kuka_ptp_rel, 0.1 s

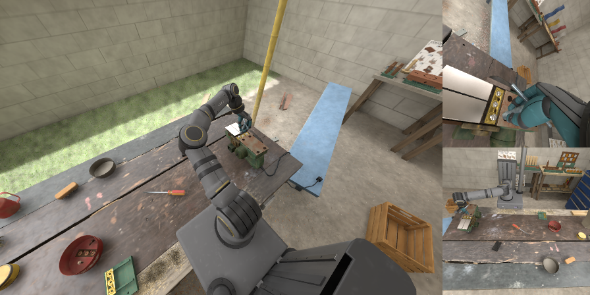R joints -5 72 -84 75 41 85 52, 376 -331 1000, -11 29 -95, -59 -79 -17, 4, tips 12 32 105, 19 48 105, 5 48 105. Torso joints 594. Base. Head -38 52. Camera -1 111 1560, 49 -39 -78, -62 -78 0

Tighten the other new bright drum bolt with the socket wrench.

PTP_REL {A1 1.41, A2 0.76, A3 0.21, A4 -2.53, A5 -0.09, A6 2.49, A7 3.06}
GRIP(0.0)
